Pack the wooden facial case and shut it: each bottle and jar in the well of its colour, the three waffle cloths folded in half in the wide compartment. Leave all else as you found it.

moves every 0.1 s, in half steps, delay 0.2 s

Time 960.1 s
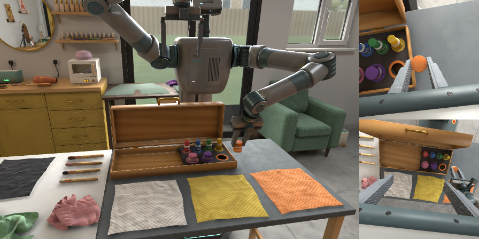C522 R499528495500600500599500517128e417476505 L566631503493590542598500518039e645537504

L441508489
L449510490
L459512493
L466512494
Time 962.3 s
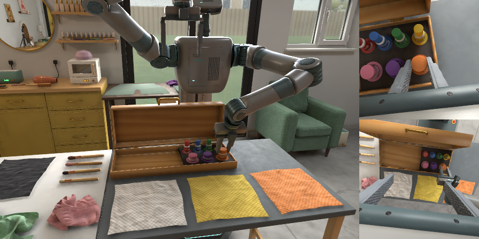C522 R499528495501600500599500517128e417476505 L549637498493590542598500518038e628543495

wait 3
L500498504
L500502504
L500506504
L502510502
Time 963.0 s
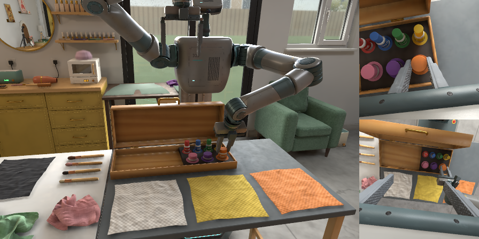C522 R499528495500600500599500517128e417476505 L549637498493591542598500518038e628542495

L502510502
L502510502
L502510502
L502510502
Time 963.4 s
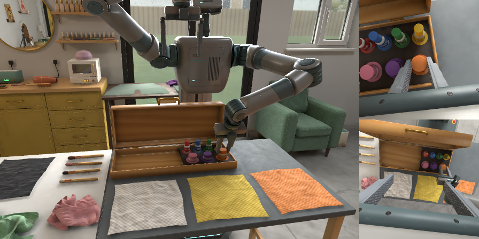C522 R499528495500600500599500517128e417476505 L549638499493591542598500518038e628543495

L502510502
L500510502
L500510502
L500510502
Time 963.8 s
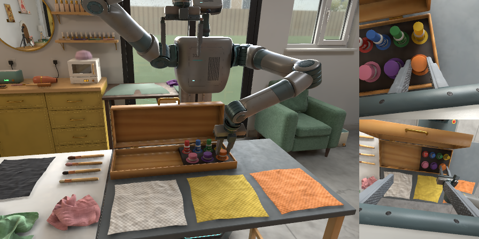C522 R499528495500600500599500517128e417476505 L549640499493591542598500518038e627545495

L502510502
L502498502
hold
hold
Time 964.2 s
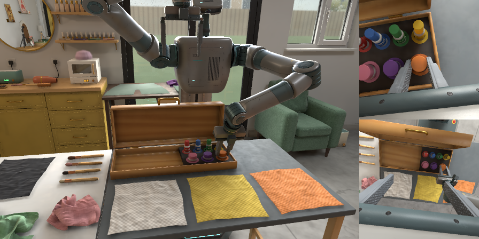C522 R499528495500600500599500517128e417476505 L548641499493590542598500518038e627546495

hold
hold
hold
L502498502500500500510
L502498502500500500507
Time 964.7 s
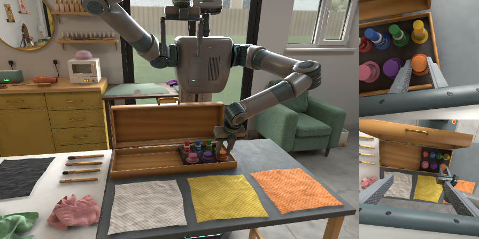C522 R499528495500600500599500517128e417476505 L548641499493591542598500518038e627546495

hold
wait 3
R504502500500502500500 L500494502
R508506497500504500500 L500488502
R515512490500508500500 L500478502
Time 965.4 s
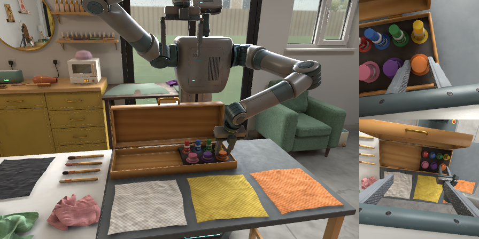C522 R499528495500600500599500517128e417476505 L549641499493591542598500518045e627546495

R522518485500512500500 L502470502
R531526478500516500500 L502460502
R537534474500520500500 L502454502
R544540467500524500500 L502452500498498500500
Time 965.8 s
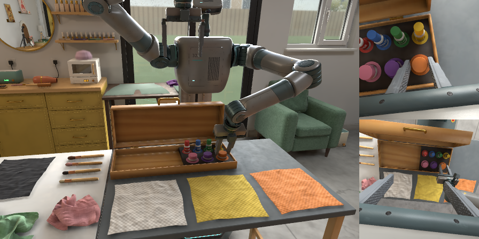C522 R501530493500600500599500513128e418476503 L548639499493591542598500518045e628544495

R551548462498528500493e546502469 L506454501498494498500
R558556457498532500500 L519456496497484496500
R562562453498536500494 L534456488495472493500
R566566454500538500500 L553460480493464491500
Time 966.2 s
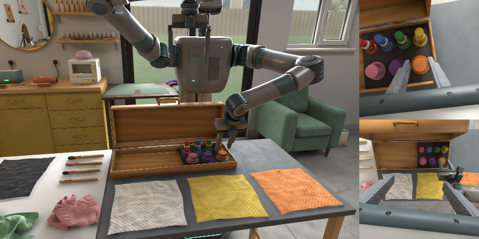C522 R507536488500600501600500501121e424477499 L549632498493591541598500519045e629540496

R568568454500540500493 L568462474493460491500e561454531
R570568454498540500500 L580468469493460489500
R568570456498538500494e573514462 L587470466493458489500
R566570456498538500500 L591476467493458489500
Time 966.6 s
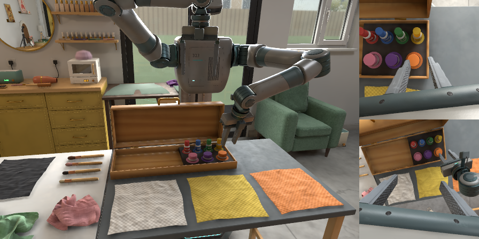C522 R517546480500600501598500480108e434478493 L555625496490593537594496535045e637533499

R566572458498538500494 L591482465493458489503
R565572460498540500500 L587490466493460489500
R567574462498540500493 L580496467493460489500
R567574464498538498500 L578498467491460489500
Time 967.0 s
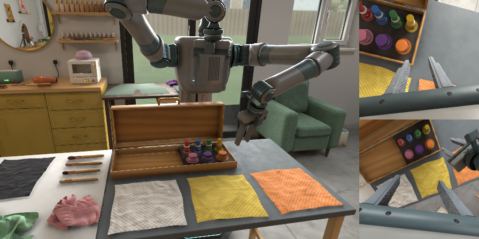C522 R528558473500600501591501460096e445480487 L570621490487594530582493556048e648527506

R567574466498538498494e578532471 L578500467491460489500
R567574466498538498500e580532473 L581502465491458489500
R568574468498538500494 L583504466493458489500
R570574468498540500500 L585506466491458489500
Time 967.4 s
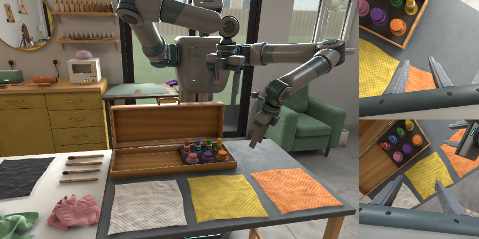C522 R539570466500600501580501441083e457485482 L583621484487596523567491573048e657525513

R574576469498540500494 L585506464491460489500e529490530
R574576469498540500500 L585508464492460487500
R574576471498538500494 L583508464492460487500
R574576473498538498500 L583510464493458489500
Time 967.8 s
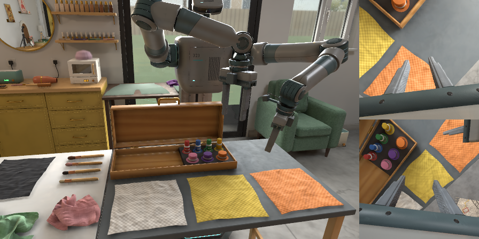C522 R550582461499600500565501424071e471490478 L596622478488598517548491587048e664524520

R574578475498538498493 L581510465493458489500
R574578475498538498500 L581512465491458489500
R571580476498538498494 L577514465492460487500
R565582478498540500500e587566500 L575516465492460487500
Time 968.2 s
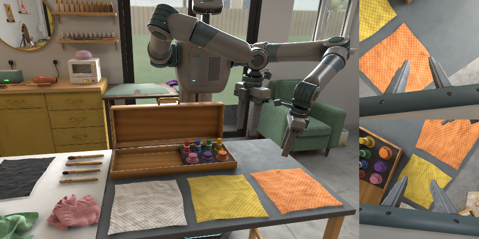C522 R563595456499600501548501412058e485499476 L610624472491599510526493596048e668523524

R563582479498538500500e584568504 L571516466491458489500
R559582481498530500500e578574505 L566518468491458489500
R554584484498522498500e570580504 L562518469493460489500
R546588487e562582505 L556520470495470491500
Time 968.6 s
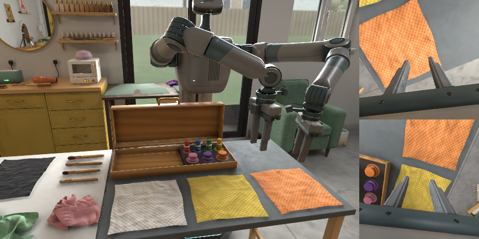C522 R574608452499600501527501404052e499509475 L623627466495600504503496600048e670524527

R540588489498506498497 L548522474497480494500
R531586490498502498497 L539530477497490496500
R527582493e541586507 L533540480
R519574494e530588506 L526546485e493526489
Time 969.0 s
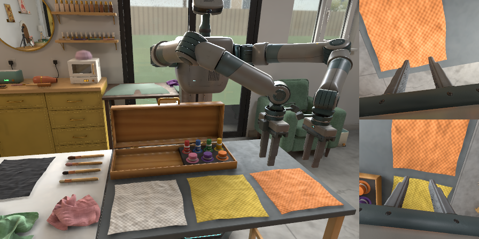C522 R582623449500600501518501402049e509521476 L632630461499600501484499599048e671525527

R515568496e526582505 L522546487
R508556497 L515542490
R506546501 L511534491
R504532500 L507524495
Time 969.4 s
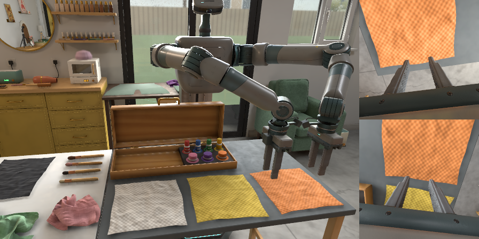C522 R586636447500600500518500402049e514534477 L638637458500600500482500598048e670529526

R502522502 L504516497
R500512502 L500508498
R500504500500500500500
hold
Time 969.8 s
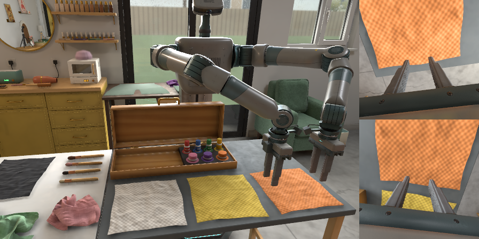C522 R588642447500600500518500402049e516539478 L639643457501600500483500598048e669533525

R498498502
hold
hold
hold
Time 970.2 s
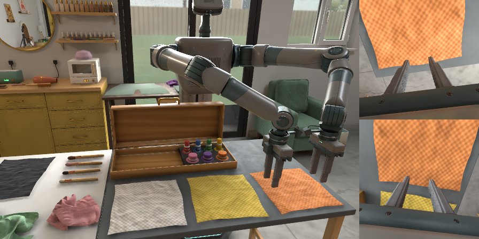C522 R588643447500600500518500402049e517540478 L639643456501600500483500598048e669533524

hold
R496496503
hold
R496496503
R496496503 L496496502
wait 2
